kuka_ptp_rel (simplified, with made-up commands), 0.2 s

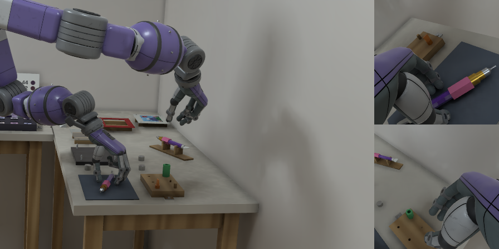R joints 92 39 -88 73 108 -53 6, 549 -106 216, -36 34 -87, 86 48 -17, 26, tips 14 26 125, 24 67 126, 6 67 125, -10 40 66. L joints 24 15 -45 104 3 -66 32, 390 -19 20, -3 -7 -100, -94 33 0, 34, tips 15 -22 124, 24 -72 126, 7 -71 125, -10 -40 65. Torso joints 514. Base. Camera 217 -1682 528, 22 96 -20, 97 -21 8

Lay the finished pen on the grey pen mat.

R: GRIP(26.3)
L: PTP_REL {A1 0.09, A2 0.32, A3 0.27, A4 1.51, A5 0.42, A6 -1.36, A7 -0.14}
L: GRIP(34.6)
